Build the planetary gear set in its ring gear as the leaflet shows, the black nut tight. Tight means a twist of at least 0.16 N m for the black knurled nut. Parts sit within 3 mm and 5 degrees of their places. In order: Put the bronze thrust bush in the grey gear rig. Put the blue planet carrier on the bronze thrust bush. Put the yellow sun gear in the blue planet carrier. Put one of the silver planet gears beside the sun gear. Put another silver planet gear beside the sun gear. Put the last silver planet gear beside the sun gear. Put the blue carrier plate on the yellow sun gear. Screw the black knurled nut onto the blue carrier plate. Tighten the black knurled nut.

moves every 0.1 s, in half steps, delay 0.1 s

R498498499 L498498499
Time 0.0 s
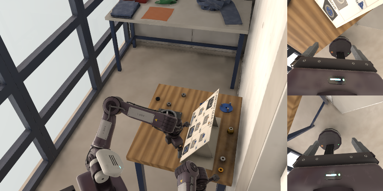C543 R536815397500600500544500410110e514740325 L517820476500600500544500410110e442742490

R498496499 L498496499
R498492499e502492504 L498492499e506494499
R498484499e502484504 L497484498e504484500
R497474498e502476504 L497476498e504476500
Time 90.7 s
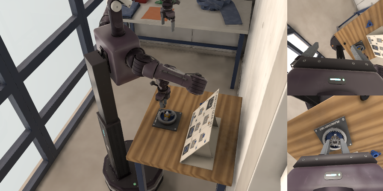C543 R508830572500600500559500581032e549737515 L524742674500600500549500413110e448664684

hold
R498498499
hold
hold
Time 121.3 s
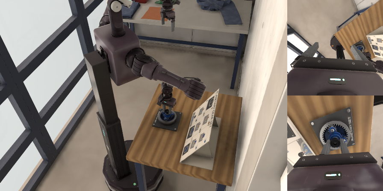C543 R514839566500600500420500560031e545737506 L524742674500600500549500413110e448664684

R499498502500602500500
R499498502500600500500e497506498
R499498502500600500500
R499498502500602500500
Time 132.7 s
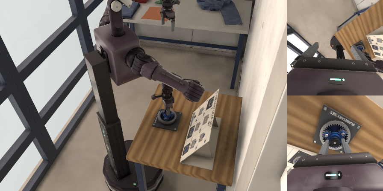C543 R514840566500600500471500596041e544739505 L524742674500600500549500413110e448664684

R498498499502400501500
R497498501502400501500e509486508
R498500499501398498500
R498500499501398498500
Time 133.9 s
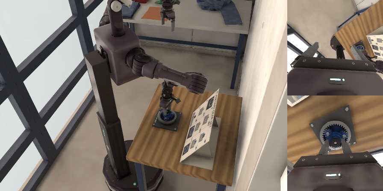C543 R514840566500600500448500414041e549732511 L524742674500600500549500413110e448664684

R498500499500498500500
hold
R498498499500500500479
hold
hold
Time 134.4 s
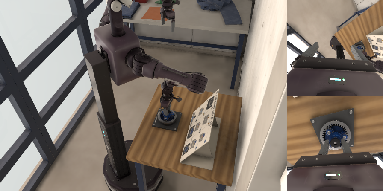C543 R514840566500600500456500410041e549732511 L524742674500600500549500413110e448664684

hold
hold
hold
R497500501500508500500
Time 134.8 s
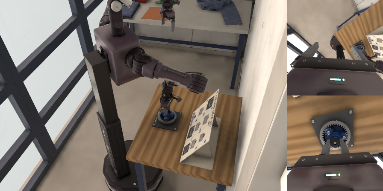C543 R514840566500600500456500410030e549732511 L524742674500600500549500413110e448664684

R497500501500544500500e500502500
R497500501500582500500
R500500500500598500500
R500500500500600500500
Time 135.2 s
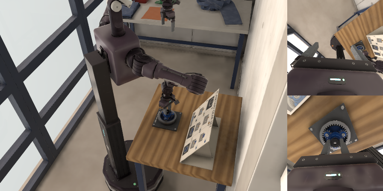C543 R514840566500600500423500436030e548732510 L524742674500600500549500413110e448664684

R500500500498600499500
R500500500498602499500e497510493
R500500500500602500500
R500500500500602500500
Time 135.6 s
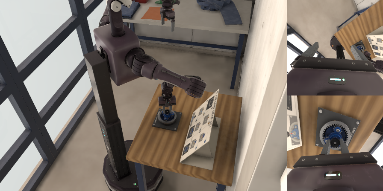C543 R514840566500600500400500508030e546735508 L524742674500600500549500413110e448664684

R500500500500600500500
R500500500500600500500e497506498
R500500500500602500500
R500500500500602500500
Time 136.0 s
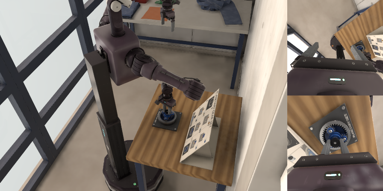C543 R514840566500600500434500575030e545737505 L523742674500600500549500413110e448664684

R500500500500600500500
R500500500500600500500
R500500500500600500500
R500500500500602500500e495506497
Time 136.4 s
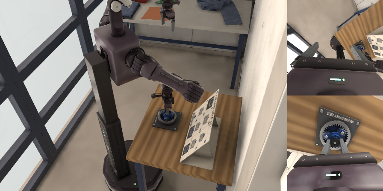C543 R514840566500600500505500600030e543740503 L524742674500600500549500413110e448664684

R500500500498602499500
R500500500498602499500
R500500500500600500500
R500500500500600500500e497504498
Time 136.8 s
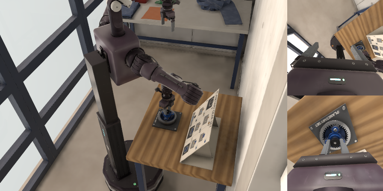C543 R514840566500600500574500567030e541742502 L524742674500600500549500413110e448664684

R500500500500602500500
R500500500500600500500
R500500500500600500500
R500500500500602500500
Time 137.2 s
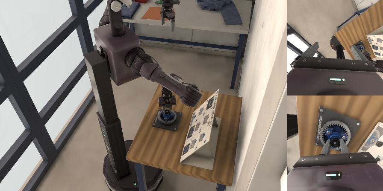C543 R514840566500600500600500497030e540743501 L524742674500600500549500413110e448664684

R500500500500602500500e499504502
R500500500500600500500
R500500500500600500500
R500500500500594500511
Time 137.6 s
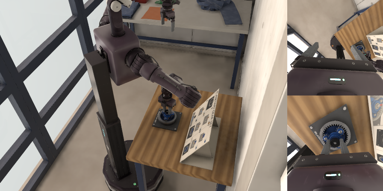C543 R514840566500600500570500428030e539745500 L524742674500600500549500413110e448664684

R500500500500558500500
R500500500500520500500
hold
hold
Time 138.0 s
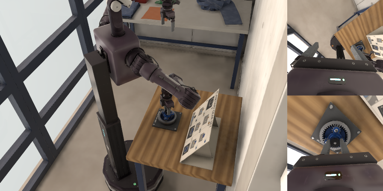C543 R514840566500600500540500408039e538746499 L524742674500600500549500413110e448664684

hold
R496498500500492500500
R496498500500458500500
R496498500500420500500
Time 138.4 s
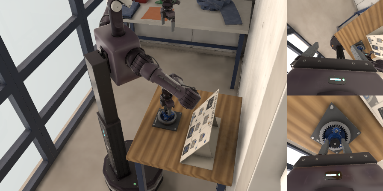C543 R514840566500600500546500411041e538746499 L524742674500600500549500413110e448664684

R497498501500402500500e511490509
R497500501500398500500
R498500499500398500500
R498498499500400500500
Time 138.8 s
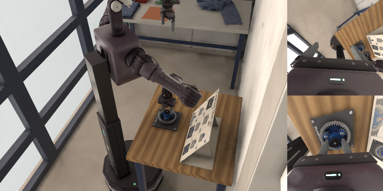C543 R514840566500600500594500465041e539744500 L524742674500600500549500413110e448664684

R498498499500400500500e509490508
R497500501500398500500
R497500501500398500500
R497498501500400500500
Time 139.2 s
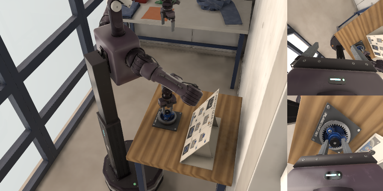C543 R514840566500600500591500541041e541743502 L524742674500600500549500413110e448664684

R498498499500400500500e509490508
R498498499500398500500
R497498501501398498500
R496500500500400500500e511490509
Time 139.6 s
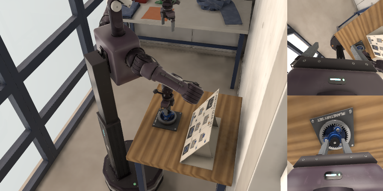C543 R514840566500600500537500593041e542741503 L524742674500600500549500413110e448664684

R498500499500400500500
R500498500500400500500
R497498501500398500500
R497500501500398500500e510490511
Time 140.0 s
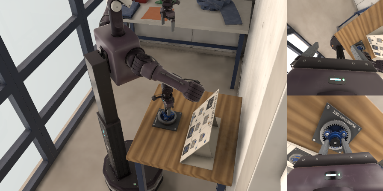C543 R514840566500600500462500592041e544739505 L524742674500600500549500413110e448664684

R497500501502400501500
R498498499502400501500
R497498498500400500500e511486509
R498498499500398500500
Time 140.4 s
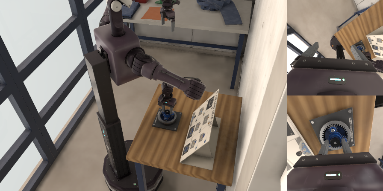C543 R514840566500600500408500539041e545737506 L524742674500600500549500413110e448664684

R497500501500398500500
R497500501500400500500
R500498500501400498500e509486512
R498498499500400500500
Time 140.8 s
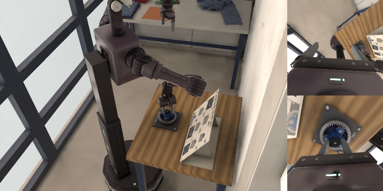C543 R514840566500600500407500464041e547735509 L524742674500600500549500413110e448664684

R498498499500398500500
R498500499500406500500
R497500501500442500500
R497500501500480500500
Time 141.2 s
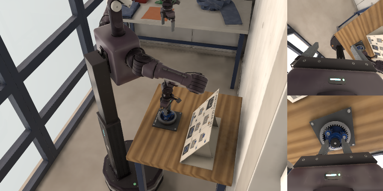C543 R514840566500600500453500412041e548732511 L524742674500600500549500413110e448664684

hold
hold
R498498499
hold
R498498499
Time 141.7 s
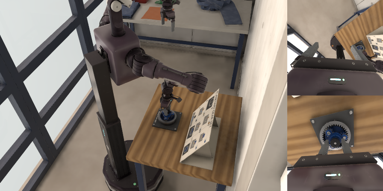C543 R514840566500600500456500410041e549732511 L524742674500600500549500413110e448664684

hold
hold
R498498499500500500479
hold
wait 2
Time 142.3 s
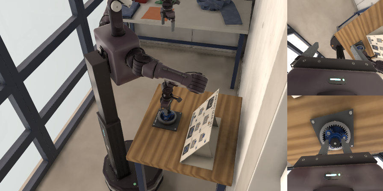C543 R514840566500600500456500410041e548731511 L524742674500600500549500413110e448664684

hold
hold
hold
hold
R496500500500522500500
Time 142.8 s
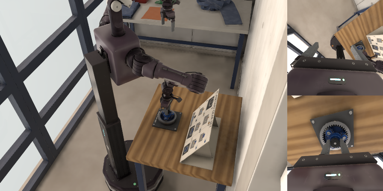C543 R514840566500600500456500410031e548731511 L524742674500600500549500413110e448664684

R496500500500562500500e498504499
R496500500500590500500
R496500500500600500500
R497500501500600500500
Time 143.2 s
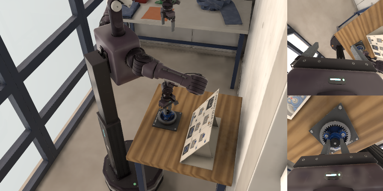C543 R514840566500600500418500443031e548732510 L524742674500600500549500413110e448664684

R497500501500598500500
R497500501500600500500
R499500502500600500500e497508498
R499500502500600500500
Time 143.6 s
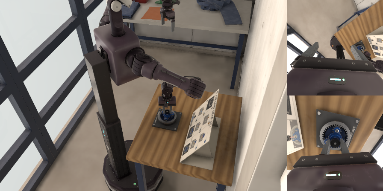C543 R514840566500600500401500515031e546736507 L524742674500600500549500413110e448664684

R499500502500600500500
R499500502500600500500
R499500502500598500500
R500500500500600500500
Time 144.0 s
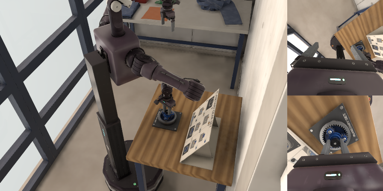C543 R514840566500600500439500579031e544738505 L524742674500600500549500413110e448664684

R500500500500600500500e497504498
R500500500500598500500
R501500498500598500500
R501500498500600500500
